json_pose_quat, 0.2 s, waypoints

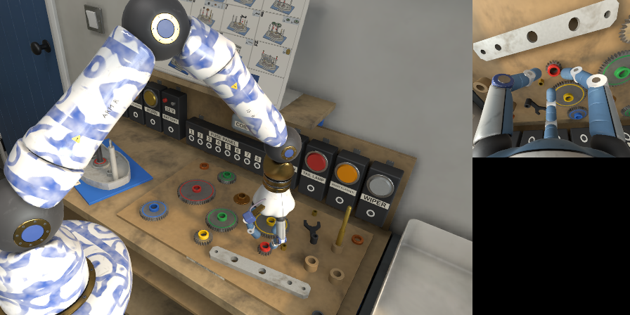R 461 -226 67, 0 0 -100, 60 80 0, 37, tips 0 -27 146, 23 13 146, -23 13 147. Base. Camera -122 -467 685, 72 43 -55, 54 -84 7
{"arm": {"position": [0.461, -0.226, 0.067], "rotation": [0.002, 0.319, 0.948, -0.001], "gripper": 0.037, "thumb": [0.000, -0.027, 0.146], "index": [0.023, 0.013, 0.146], "middle": [-0.023, 0.013, 0.147]}, "base": [0.000, 0.000, 0.000]}

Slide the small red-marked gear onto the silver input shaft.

{"arm": {"position": [0.461, -0.225, 0.057], "rotation": [0.002, 0.315, 0.949, -0.001], "gripper": 0.038, "index": [0.023, 0.014, 0.146], "middle": [-0.024, 0.014, 0.147]}}
